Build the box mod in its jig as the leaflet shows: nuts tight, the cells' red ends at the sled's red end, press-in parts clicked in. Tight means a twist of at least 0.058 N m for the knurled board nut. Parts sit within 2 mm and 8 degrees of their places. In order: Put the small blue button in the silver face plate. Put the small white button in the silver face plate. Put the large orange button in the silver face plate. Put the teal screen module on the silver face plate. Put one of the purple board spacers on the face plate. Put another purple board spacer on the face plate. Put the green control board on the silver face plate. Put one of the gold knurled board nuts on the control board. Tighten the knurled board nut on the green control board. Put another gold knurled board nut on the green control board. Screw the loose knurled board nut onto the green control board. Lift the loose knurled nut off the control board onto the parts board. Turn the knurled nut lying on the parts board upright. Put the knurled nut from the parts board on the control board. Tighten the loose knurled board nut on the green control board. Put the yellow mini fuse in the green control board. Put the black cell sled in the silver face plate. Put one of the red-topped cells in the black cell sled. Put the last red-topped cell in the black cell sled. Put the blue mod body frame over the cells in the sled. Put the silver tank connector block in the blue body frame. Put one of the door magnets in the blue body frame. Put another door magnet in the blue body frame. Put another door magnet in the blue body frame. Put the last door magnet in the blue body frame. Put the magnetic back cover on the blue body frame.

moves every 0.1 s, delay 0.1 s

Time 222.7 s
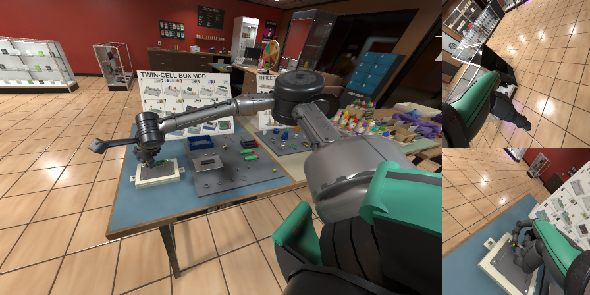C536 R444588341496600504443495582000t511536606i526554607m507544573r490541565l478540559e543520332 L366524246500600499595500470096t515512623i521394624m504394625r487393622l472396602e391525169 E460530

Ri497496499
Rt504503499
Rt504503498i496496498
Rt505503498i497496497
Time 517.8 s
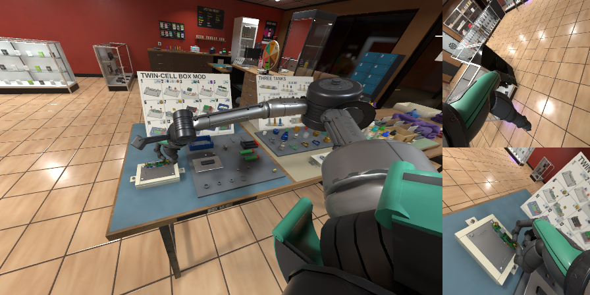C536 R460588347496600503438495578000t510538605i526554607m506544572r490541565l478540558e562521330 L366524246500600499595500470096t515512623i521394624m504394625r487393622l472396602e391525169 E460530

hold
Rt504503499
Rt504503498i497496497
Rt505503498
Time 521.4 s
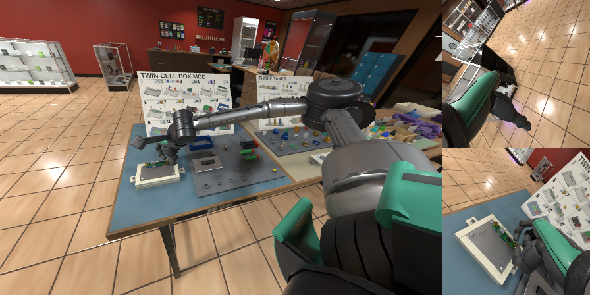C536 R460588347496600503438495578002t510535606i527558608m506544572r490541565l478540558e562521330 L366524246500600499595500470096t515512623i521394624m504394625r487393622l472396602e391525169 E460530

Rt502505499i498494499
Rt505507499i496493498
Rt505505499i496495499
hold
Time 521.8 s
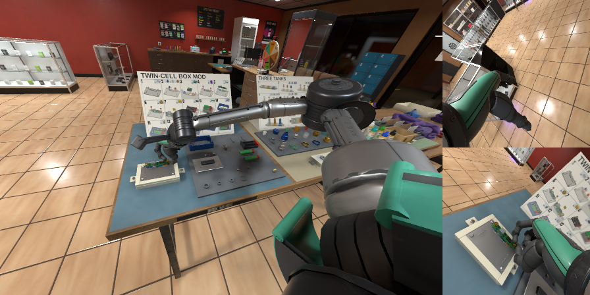C536 R460588347496600504438494578000t511538606i525553608m506544572r490541565l478540558e562521330 L366524246500600499595500470096t515512623i521394624m504394625r487393622l472396602e391525169 E460530

Rt504503499
Rt505503498
Rt505503498i497497497
Rt505503497
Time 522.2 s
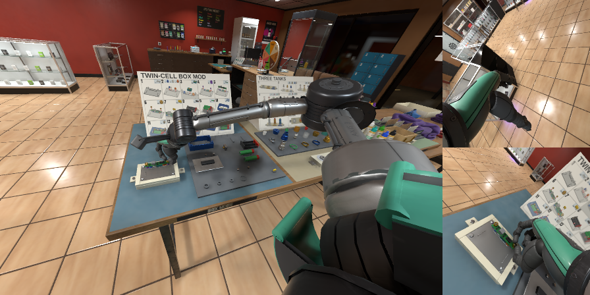C536 R460588347496600504438494578000t513537607i523554608m506544572r490541565l478540558e562521330 L365524246500600499595500470096t515512623i521394624m504394625r487393622l472396602e391525169 E460530

Rt505504497i496496497
Rt505504497
Ri499496498
Rt502500500i500500499
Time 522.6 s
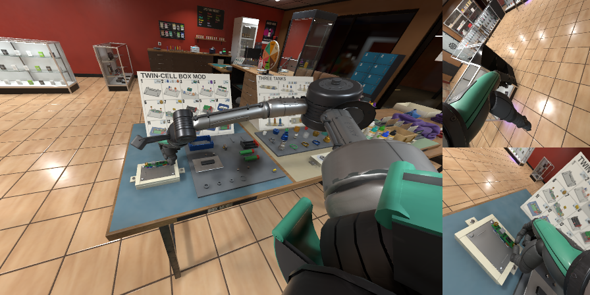C536 R460588347496600503438495578000t517536606i519555608m506544572r490541565l478540558e562521330 L366524246500600499595500470096t515512623i521394624m504394625r487393622l472396602e391525169 E460530

Rt501498500i499503500
Rt501497500i499505500
Rt499497499i501504500
Rt495499500i505502500
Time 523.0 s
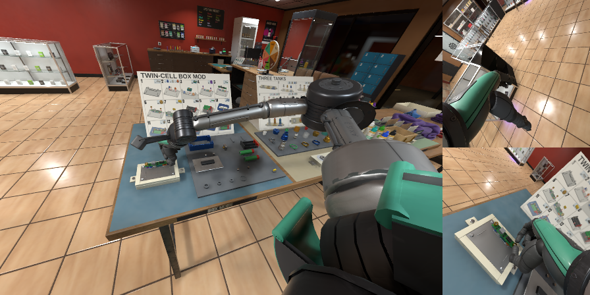C536 R460588347496600503438495578004t518533606i518560608m506544572r490541565l478540558e562521330 L365524246500600499595500470096t515512623i521394624m504394625r487393622l472396602e391525169 E460530

Rt492501500i508498500
Rt491502500i508497500
Rt494503500i504496500
Rt499504499i499495499
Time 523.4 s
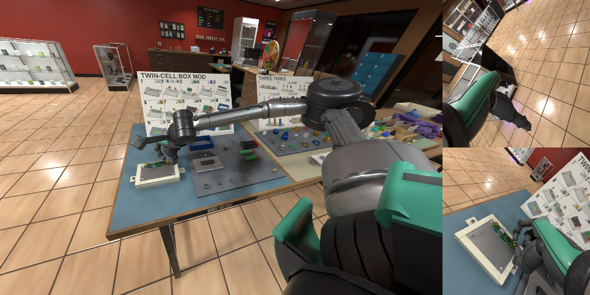C536 R460588347496600503438495578001t509535606i527557608m506544572r490541565l478540558e562521330 L366524246500600499595500470096t515512623i521394624m504394625r487393622l472396602e391525169 E460530

Rt503506499i496493498
Rt505506499i496493498
Rt504504500i497496499
Rt505503499
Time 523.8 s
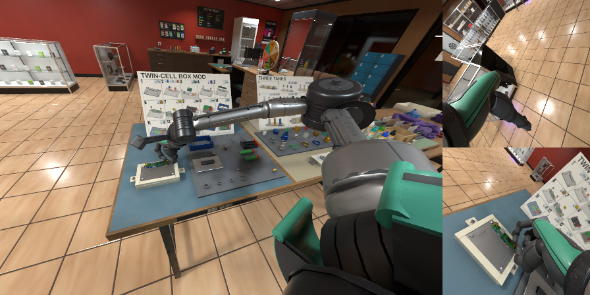C536 R460588347496600504438494578000t510538606i525553608m506544572r490541565l478540558e562521330 L366524246500600499595500470096t515512623i521394624m504394625r487393622l472396602e391525169 E460530

Ri497497497
Rt505503498i497497497
Rt505503498
Rt505503498i497496498
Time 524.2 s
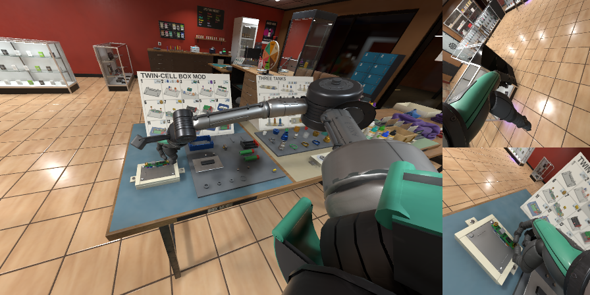C536 R460588347496600503438494578000t513537606i522555608m506544572r490541565l478540558e562521330 L366524246500600499595500470096t515512623i521394624m504394625r487393622l472396602e391525169 E460530

Rt505504498
Rt505504498
Rt504505497
Rt502499499i499502499
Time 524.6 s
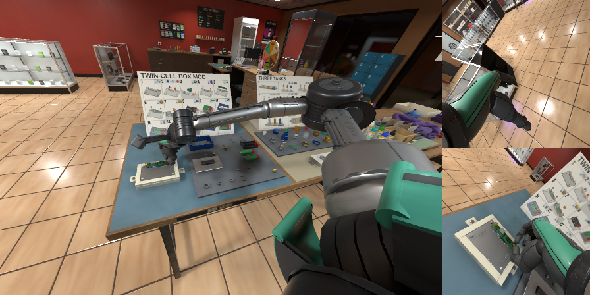C536 R460588347496600504438494578000t517536606i519555608m506544572r490541565l478540558e562521330 L366524246500600499595500470096t515512623i521394624m504394625r487393622l472396602e391525169 E460530

Rt501497499i499505499
Rt500497499
Rt497498500i503503500
Rt493500500i507500500
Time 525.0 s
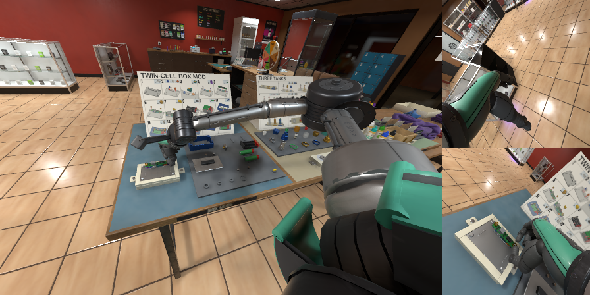C536 R460588347496600503438495578004t518534605i518560607m506544572r490541565l478540558e562521330 L365524246500600499595500470096t515512623i521394624m504394625r487393622l472396602e391525169 E460530

Rt490501500i508497500
Rt493502500i506496500
Rt497503500i501495500
Rt502506500i497494499
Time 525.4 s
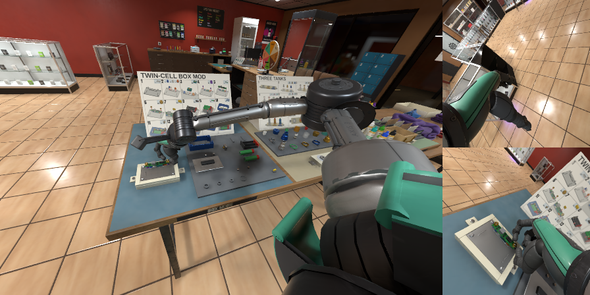C536 R460588347496600503438495578001t509535605i527557607m506544572r490541565l478540558e562521330 L365524246500600499595500470096t515512623i521394624m504394625r487393622l472396602e391525169 E460530

Rt505507499i496493498
Rt505505499
hold
Rt505503498i497497498
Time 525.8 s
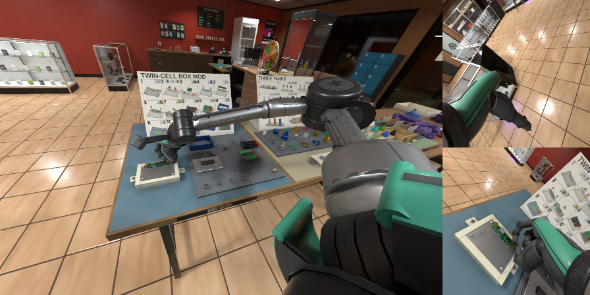C536 R460588347496600504438494578000t511538606i525553608m506544572r490541565l478540558e562521330 L366524246500600499595500470096t515512623i521394624m504394625r487393622l472396602e391525169 E460530

Rt505503498i496497498
Rt506503498
Ri496496497
Rt504504497
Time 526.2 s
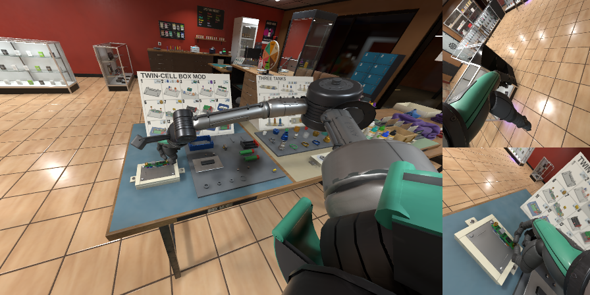C536 R460588347496600504438494578000t514537607i522555608m506544572r490541565l478540558e562521330 L366524246500600499595500470096t515512623i521394624m504394625r487393622l472396602e391525169 E460530

Rt504504497
Rt504505497i500496498
Rt502499500i499501500
Rt502498499i499504500
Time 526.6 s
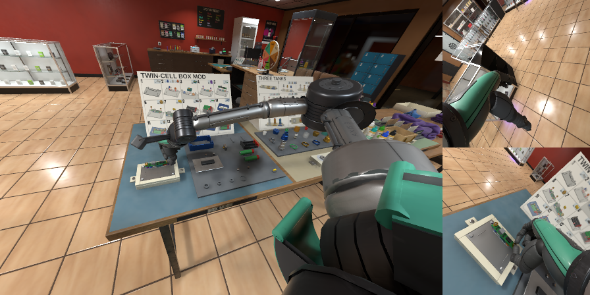C536 R460588347496600503438495578000t517536606i519555608m506544572r490541565l478540558e562521330 L366524246500600499595500470096t515512623i521394624m504394625r487393622l472396602e391525169 E460530

Ri499505500
Rt499498500i502504500
Rt494499500i505501500
Rt491501501i508498500
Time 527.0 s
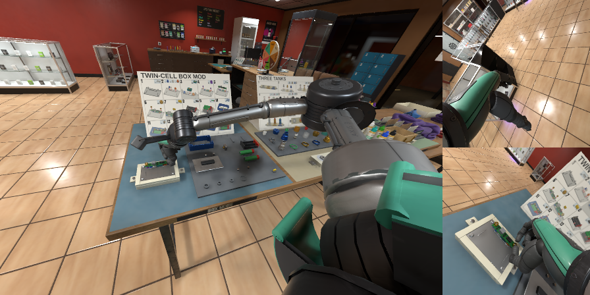C536 R460588347496600503438495578004t518534605i519560608m506544572r490541565l478540558e562521330 L366524246500600499595500470096t515512623i521394624m504394625r487393622l472396602e391525169 E460530

Rt491502500i507496500
Rt496503500i504495499
Rt501505499i499494499
Rt504506499i496494498
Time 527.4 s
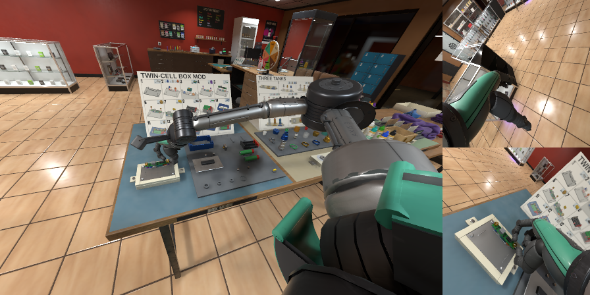C536 R460588347496600503438495578000t509537606i527555607m506544572r490541565l478540558e562521330 L365524246500600499595500470096t515512623i521394624m504394625r487393622l472396602e391525169 E460530

Rt505505499i496495498
hold
Rt504503499i497496498
Rt505503498i497496498
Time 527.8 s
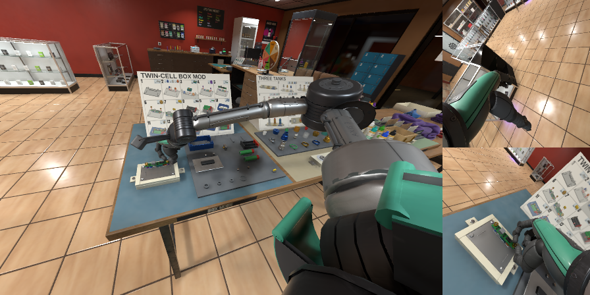C536 R460588347496600504438494578000t511538606i524554608m506544572r490541565l478540558e562521330 L366524246500600499595500470096t515512623i521394624m504394625r487393622l472396602e391525169 E460530

hold
Rt505503498i497496498
Rt505504497i497496497
Rt505504497
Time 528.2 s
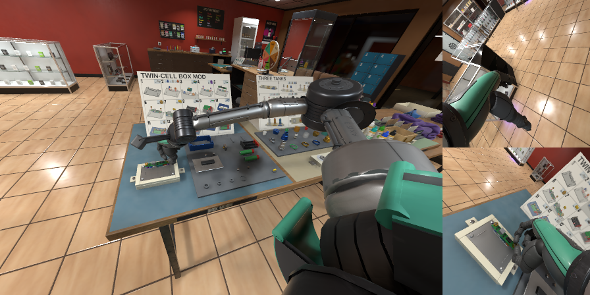C536 R460588347496600504438494578000t515536607i521555608m506544572r490541565l478540558e562521330 L366524246500600499595500470096t515512623i521394624m504394625r487393622l472396602e391525169 E460530

Rt505505497
Rt502500500i499500500
Rt501499500i499503500
Rt501497499i499505499
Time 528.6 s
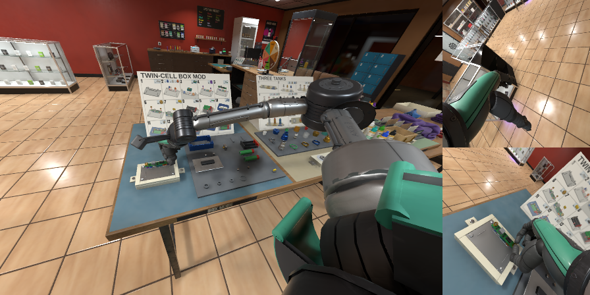C536 R460588347496600503438495578000t518536606i519556608m506544572r490541565l478540558e562521330 L366524246500600499595500470096t515512623i521394624m504394625r487393622l472396602e391525169 E460530

Rt499497500i500504500
Rt496498500i504502500
Rt492500500i507499500
Rt491502500i508497500
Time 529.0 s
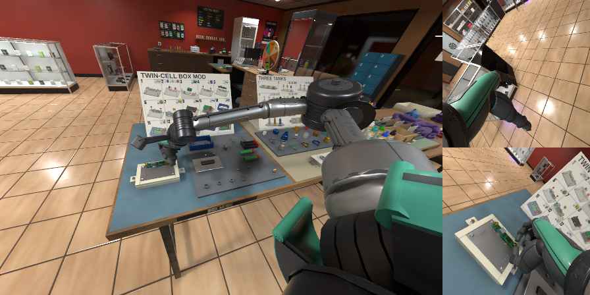C536 R460588347496600503438495578004t516533606i521560608m506544572r490541565l478540558e562521330 L366524246500600499595500470096t515512623i521394624m504394625r487393622l472396602e391525169 E460530

Rt494503500i505496500
Rt499504500i501495500
Rt503506499i497494499
Rt505506499i496493498
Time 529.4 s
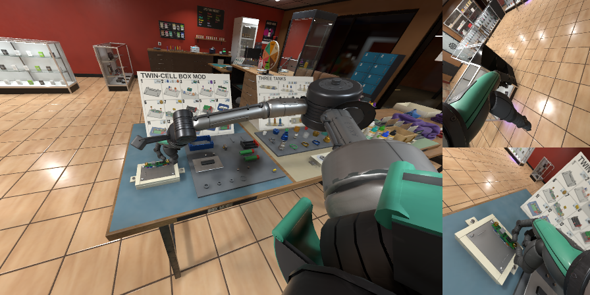C536 R460588347496600503438495578000t510538606i526554608m506544572r490541565l478540558e562521330 L366524246500600499595500470096t515512623i521394624m504394625r487393622l472396602e391525169 E460530

Rt504504499i497496498
Rt504503499
Ri497497497
Rt505503498i497497497
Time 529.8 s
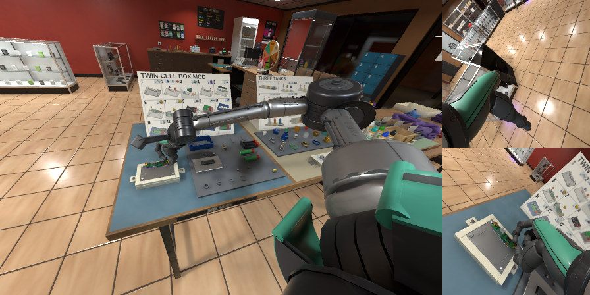C536 R460588347496600504438494578000t512538606i525554608m506544572r490541565l478540558e562521330 L365524246500600499595500470096t515512623i521394624m504394625r487393622l472396602e391525169 E460530

Rt505503498i496497497
Rt505503498
Rt505504498i497496498
Rt505504497
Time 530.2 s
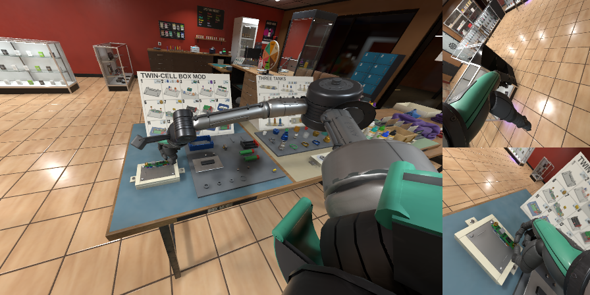C536 R460588347496600503438495578000t515536606i521556608m506544572r490541565l478540558e562521330 L366524246500600499595500470096t515512623i521394624m504394625r487393622l472396602e391525169 E460530

hold
Rt502499499i500501500
Rt501498499i499504500
Rt501497500i500505500
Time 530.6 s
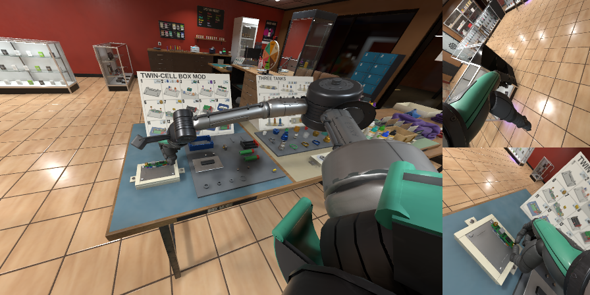C536 R460588347496600503438495578000t518536606i519556608m506544572r490541565l478540558e562521330 L365524246500600499595500470096t515512623i521394624m504394625r487393622l472396602e391525169 E460530

Rt498498500i502504500
Rt494499500i506500500
Rt491501500i508497500
Rt491502500
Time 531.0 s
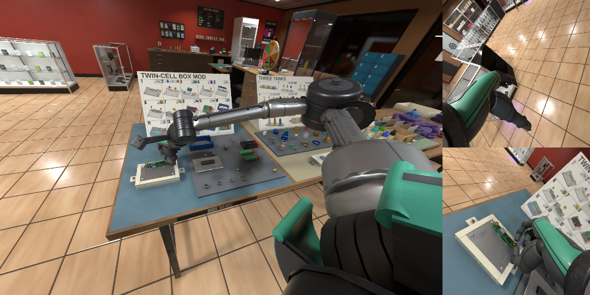C536 R460588347496600503438495578003t515534605i523560608m506544572r490541565l478540558e562521330 L366524246500600499595500470096t515512623i521394624m504394625r487393622l472396602e391525169 E460530

Rt496503500i502496499
Rt501505500i498494499
Rt505507499i496493498
Rt505505499
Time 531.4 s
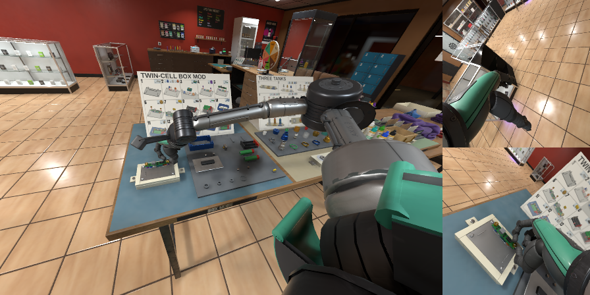C536 R460588347496600504438494578000t510538606i525554607m506544572r490541565l478540558e562521330 L366524246500600499595500470096t515512623i521394624m504394625r487393622l472396602e391525169 E460530

hold
Rt505503498
Rt505503498i497496498
Rt506503498
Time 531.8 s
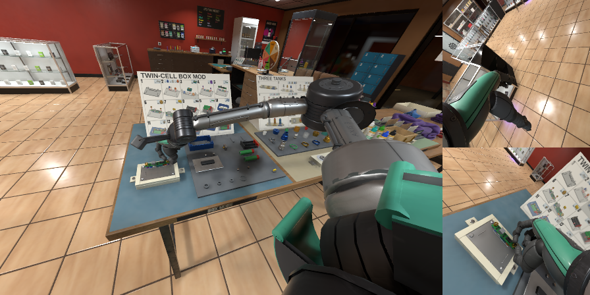C536 R460588347496600504438494578000t512537606i524554608m506544572r490541565l478540558e562521330 L365524246500600499595500470096t515512623i521394624m504394625r487393622l472396602e391525169 E460530

Ri496496497
Rt505504497i497496497
Rt505504497
hold
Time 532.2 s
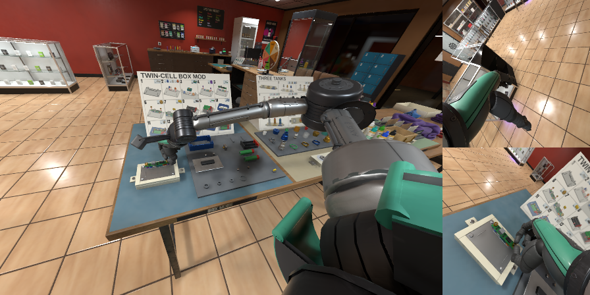C536 R460588347496600503438495578000t516536606i520555608m506544572r490541565l478540558e562521330 L365524246500600499595500470096t515512623i521394624m504394625r487393622l472396602e391525169 E460530

Rt502499500i499500500
Rt502498499i499503499
Rt502497499i499505499
Rt499498500i501504500
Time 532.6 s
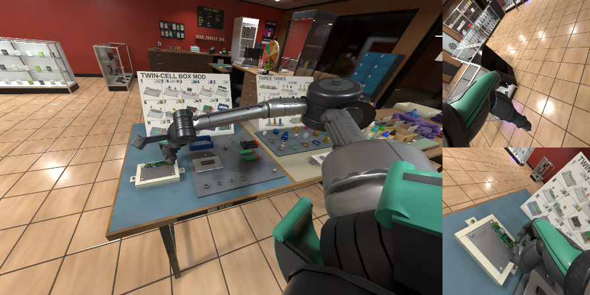C536 R460588347496600503438495578001t518535605i519557607m506544572r490541565l478540558e562521330 L365524246500600499595500470096t515512623i521394624m504394625r487393622l472396602e391525169 E460530

Rt495499500i505502500
Rt491501500i507498500
Rt491502500i508497500
Rt494502500i504496500
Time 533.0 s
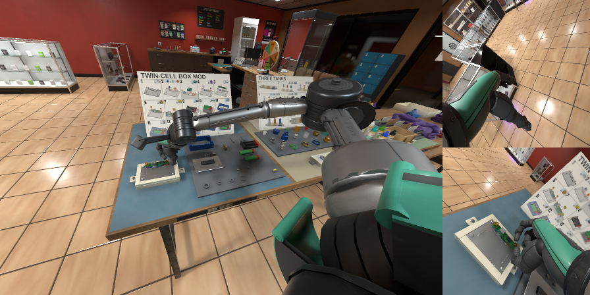C536 R460588347496600503438495578003t512534605i524559607m506544572r490541565l478540558e562521330 L366524246500600499595500470096t515512623i521394624m504394625r487393622l472396602e391525169 E460530

Rt500504500i500495500
Rt503506499i496493499
Rt505507499i496494498
Rt504504499
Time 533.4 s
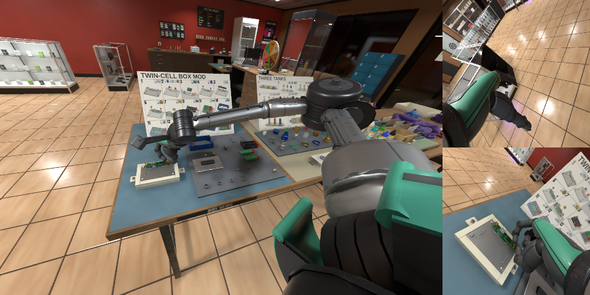C536 R460588347496600504438494578000t510538606i525553608m506544572r490541565l478540558e562521330 L366524246500600499595500470096t515512623i521394624m504394625r487393622l472396602e391525169 E460530

Ri497497498
Rt505503498
Rt505503498i497497497
Rt505503498i497496497
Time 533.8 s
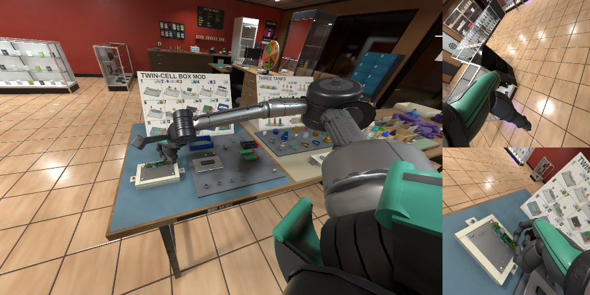C536 R460588347496600504438494578000t513537606i523555608m506544572r490541565l478540558e562521330 L365524246500600499595500470096t515512623i521394624m504394625r487393622l472396602e391525169 E460530

Rt505504498
Rt506504498i498496498
hold
hold
